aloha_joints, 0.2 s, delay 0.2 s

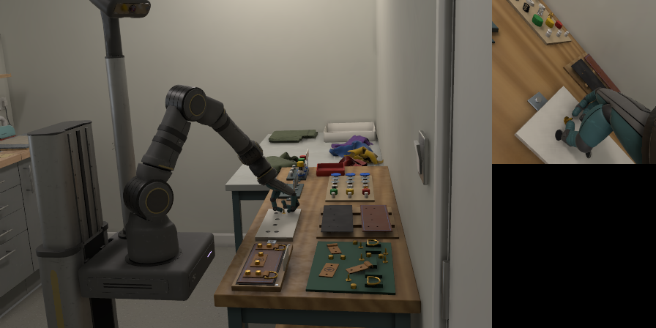R joints -46 24 13 109 -55 42 97, 362 341 14, -6 -1 -100, 100 1 -6, 5, tips 15 27 90, 15 52 92, 6 36 62. Torso joints 525. Base. Camera 585 -1309 546, -19 96 -22, 98 19 -6
[-0.807, 0.420, 0.229, 1.899, -0.958, 0.734, 1.699, 0.06, 0.015, 0.027, 0.090, 0.015, 0.052, 0.092, 0.006, 0.036, 0.062, 0.525, 0.000, 0.000, 0.000]

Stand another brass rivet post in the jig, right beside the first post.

[-0.658, 0.223, 0.214, 2.026, -0.856, 0.663, 1.481, 0.05, 0.015, 0.027, 0.090, 0.015, 0.052, 0.092, 0.006, 0.036, 0.062, 0.525, 0.000, 0.000, 0.000]
